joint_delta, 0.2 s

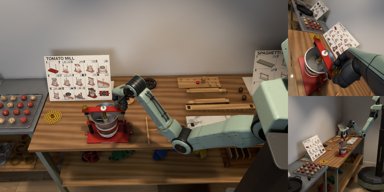R joints -65 36 104 -15 -106 18, 376 569 1041, -1 1 -100, 78 63 0, 18, tips 12 37 148, 31 71 149, 8 77 150, -13 49 73. Torso joints 623. Base. Camera -422 375 1948, 70 6 -72, 8 -100 -2

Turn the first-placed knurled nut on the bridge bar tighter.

R462523456367460652482t513535486i497486494m499479490r500501497
